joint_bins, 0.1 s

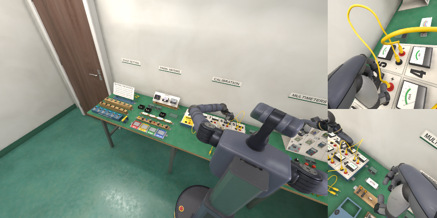R joints 70 65 -37 116 91 -86 30, 471 -246 372, -8 19 -98, 93 38 0, 13, tips 17 27 107, 17 67 108, 6 43 74, -10 40 66, -22 40 59. L joints 69 37 -81 75 86 -45 2, 636 132 87, -12 -17 -98, -82 57 1, 7, tips 18 -31 107, 18 -63 108, 6 -44 74, -10 -40 66, -21 -39 59. Torso joints 719. Base. Camera -522 150 1040, 64 42 -64, 56 -82 3

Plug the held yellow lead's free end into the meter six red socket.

128 128 128 128 128 128 128 34 128 128 128 128 128 128 128 128 128 128 128 128 128 128 128 128 128 128 128 128 128 128 0 128 128 128 128 128 128 128 128 128 128 128 128 128 128 128 128 128 128 128
